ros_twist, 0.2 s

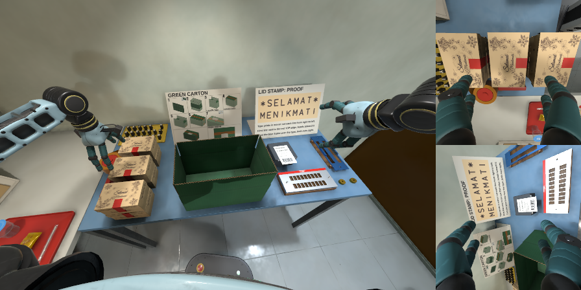R 498 -299 373, 64 4 -77, -76 -4 -64, 104, tips 18 -60 131, 19 60 131, -19 60 131, -19 -60 131. L 431 442 233, -1 0 -100, -98 -20 0, 112, tips 18 66 131, 19 -66 131, -19 -66 131, -19 66 131. Base. Head 6 49. Camera 131 8 668, 65 6 -75, 10 -100 0

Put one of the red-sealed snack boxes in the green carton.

right_twist: {linear: {x: -0.002, y: 0.000, z: 0.001}, angular: {x: 0.00, y: 0.00, z: 0.00}}
right_gripper: {position: 0.104}
right_thumb: {thumb_x: 0.000, thumb_y: 0.000, thumb_z: 0.000}
right_index: {index_x: 0.000, index_y: 0.000, index_z: 0.000}
right_middle: {middle_x: 0.000, middle_y: 0.000, middle_z: 0.000}
right_ring: {ring_x: 0.000, ring_y: 0.000, ring_z: 0.000}
left_twist: {linear: {x: -0.001, y: 0.001, z: -0.013}, angular: {x: 0.00, y: 0.00, z: 0.00}}
left_gripper: {position: 0.112}
left_thumb: {thumb_x: 0.000, thumb_y: 0.000, thumb_z: 0.000}
left_index: {index_x: 0.000, index_y: 0.000, index_z: 0.000}
left_middle: {middle_x: 0.000, middle_y: 0.000, middle_z: 0.000}
left_ring: {ring_x: 0.000, ring_y: 0.000, ring_z: 0.000}
cmd_vel: {linear: {x: 0.000, y: 0.000}, angular: {z: 0.00}}
head: {pan: 0.00, tilt: 0.00}
